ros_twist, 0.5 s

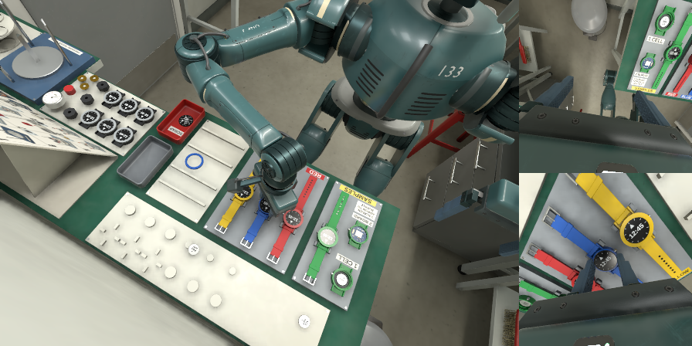R 436 -123 24, -1 0 -100, -55 -83 1, 40. L 343 232 179, 0 0 -100, 0 -100 0, 110. Base. Camera 676 -68 622, -44 -17 -88, -51 85 9

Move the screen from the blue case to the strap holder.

right_twist: {linear: {x: -0.001, y: -0.043, z: 0.056}, angular: {x: 0.01, y: 0.00, z: 0.00}}
right_gripper: {position: 0.037}
left_twist: {linear: {x: 0.000, y: 0.000, z: 0.000}, angular: {x: 0.00, y: 0.00, z: 0.00}}
left_gripper: {position: 0.110}
cmd_vel: {linear: {x: 0.000, y: 0.000}, angular: {z: 0.000}}
